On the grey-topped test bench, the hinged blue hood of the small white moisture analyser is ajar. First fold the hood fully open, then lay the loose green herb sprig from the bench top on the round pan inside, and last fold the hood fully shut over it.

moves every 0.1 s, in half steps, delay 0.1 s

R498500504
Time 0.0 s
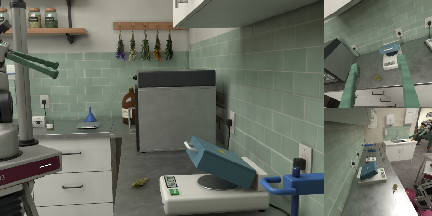C508 R420505500586537535527523407096e338436551

R503502504496498503500
R512508507489498508495e506496467
R524516511481496510500e504496472
R532524517476494514497
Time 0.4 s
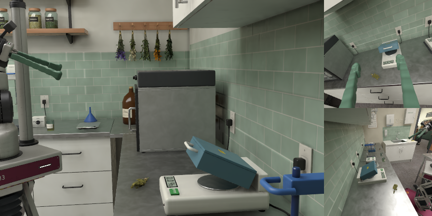C508 R423507500584542534528519406091e337436552

R538528518473492517500
R544528519470490518496
R544530519469488520500
R546530520469488520496
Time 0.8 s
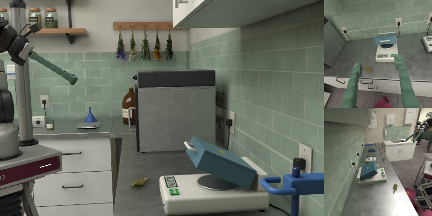C508 R432514504575559530534504406084e336437553

R548530521468486517500
R548534521469484515497
R549534522470484513500
R551534523468484512495
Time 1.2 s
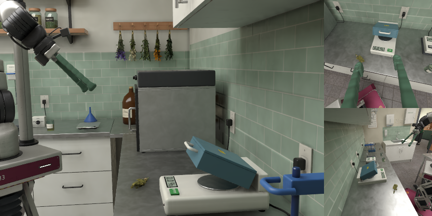C508 R443522508563574523546488412077e338436551

R557536524469482511500
R567542527471480507496
R578550528470478504500
R581552530470478502496
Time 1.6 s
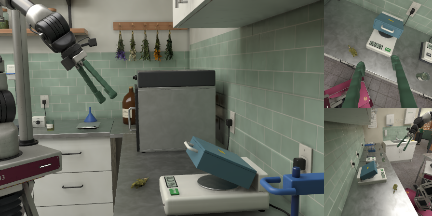C508 R457531513554583513559473424068e345435544

R581550530470478500500
R578548528471478495495
R575546525471478491500
R570544522470478488496
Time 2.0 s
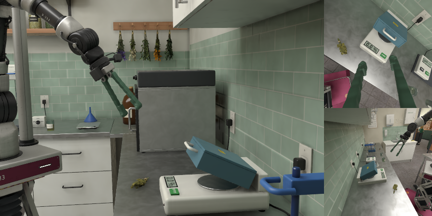C508 R475542518553585504571458443059e361437532

R565540519472480485500
R559536516473480483496
R554536513472482480500
R548532512470482479496
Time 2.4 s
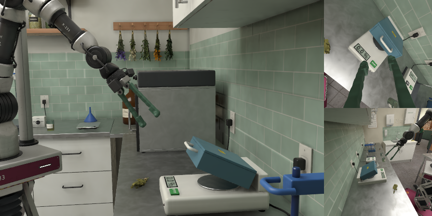C508 R490550522562578497573441465051e376440531

R543528509471484478500
R540524506472486476497
R534522500472490476500
R529518497472492476500
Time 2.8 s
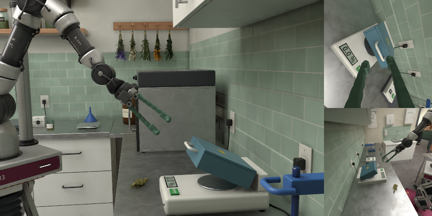C508 R500556523575566491565425487044e388445541

R523512499477492479500
R516508500482494483500
R508502498488498489500
R503500504494500494497
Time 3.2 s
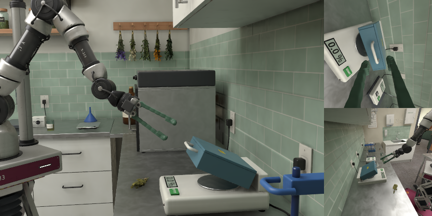C508 R505559522584553486554416503044e397450547

hold
hold
hold
hold
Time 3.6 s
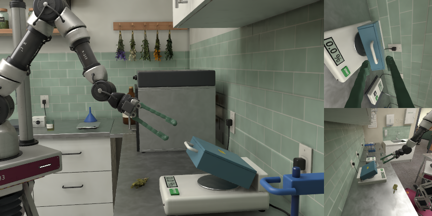C508 R505559522584552485553415504041e399451549

hold
hold
hold
R496496507
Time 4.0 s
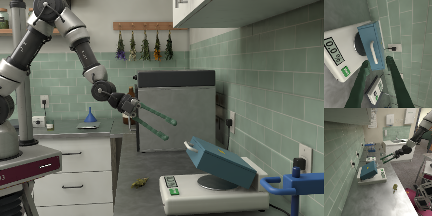C508 R505559522584552485553415504041e399451549

hold
hold
hold
R513514500
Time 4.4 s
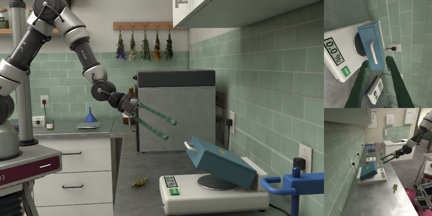C508 R505559523584552485553415504041e399451549

R528528499500498500496
R539540496e573552483
R541540495500498500495e573556483
R537534495500498500500e566552479
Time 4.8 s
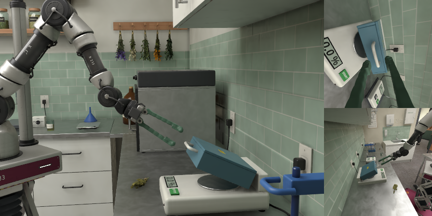C508 R512566521584552486553415504036e405456549

R531526497
R526520498
R522514501
R511506501
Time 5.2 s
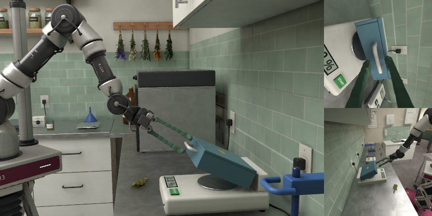C508 R519571520584552486553415505036e413462548

R501500503
hold
R498498504500500500464
R498498504
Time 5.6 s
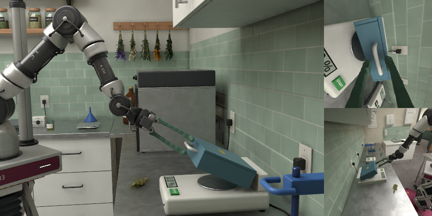C508 R520572520584552486553415505035e415464548

hold
hold
hold
hold
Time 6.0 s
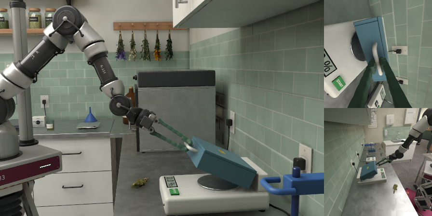C508 R520572520584552486553415504007e415463548

R500492504
R504480505
R513460505499500502500
R521444507498500504500
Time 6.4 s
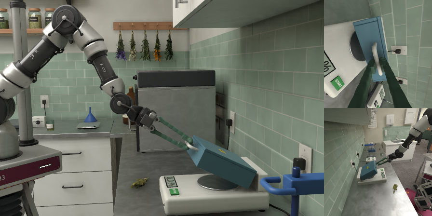C508 R521570520584553486554416504007e414463548

R532434508500498504500
R538428509500498504500
R544430510500500504500
R549434511498500504500
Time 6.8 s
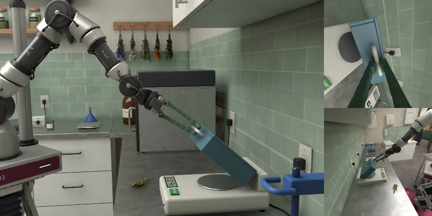C508 R529557520582556487557418505006e409458546

R553440511498500504500
R555444512498500504500
R560450512499500502500
R564454512499500502500
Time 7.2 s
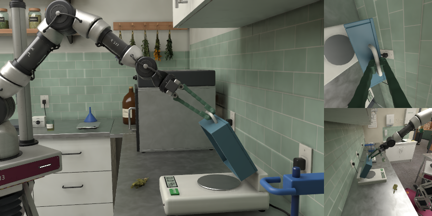C508 R541545521579560486561421505005e410459546

R561458513
R560466512500498500500
R551474511500498500500
R538482509
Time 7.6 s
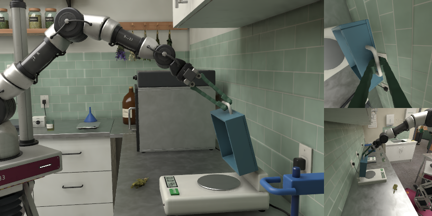C508 R555538523576563486564423505005e417465544

R527488510498500499500
R519490508
R511492508
R507494508
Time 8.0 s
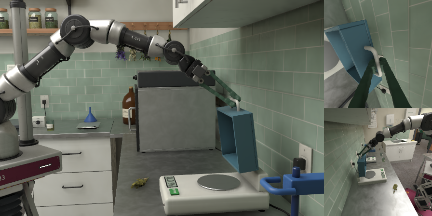C508 R562536523576563486565424505005e422471544

R502496508
R499496506
hold
hold
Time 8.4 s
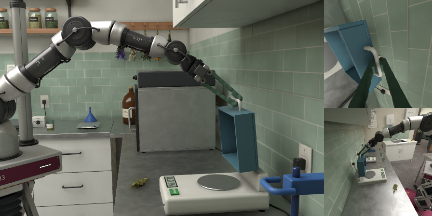C508 R563536523576563486564424505005e423472544

R499498506498498499520
R501496507
R496496507500500500500
R488496505500500500506
